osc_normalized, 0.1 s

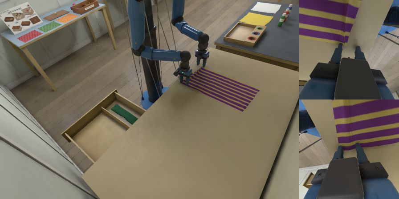R 321 -121 819, 1 0 -100, 100 0 1, 42. L 321 127 818, 2 0 -100, -100 5 -2, 42. Base. Camera 811 -938 1698, -50 45 -74, 76 64 -13

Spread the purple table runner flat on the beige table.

[0.081, 0.007, 0.062, 0.000, 0.000, 0.000, 0.05, 0.076, -0.014, 0.062, 0.000, 0.000, 0.000, 0.05, 0.000, 0.000, 0.000]
